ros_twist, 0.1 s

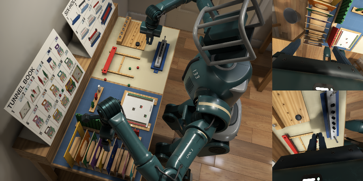R 378 -281 926, 1 1 -100, -100 1 -1, 9. L 384 372 1084, -1 0 -100, 0 -100 0, 110. Base. Camera 223 770 2067, 11 -53 -84, -97 -26 4

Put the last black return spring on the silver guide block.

right_twist: {linear: {x: -0.191, y: 0.096, z: -0.024}, angular: {x: 0.00, y: 0.00, z: 0.00}}
right_gripper: {position: 0.000}
left_twist: {linear: {x: 0.000, y: 0.000, z: 0.000}, angular: {x: 0.00, y: 0.00, z: 0.00}}
left_gripper: {position: 0.110}
cmd_vel: {linear: {x: 0.000, y: 0.000}, angular: {z: 0.00}}
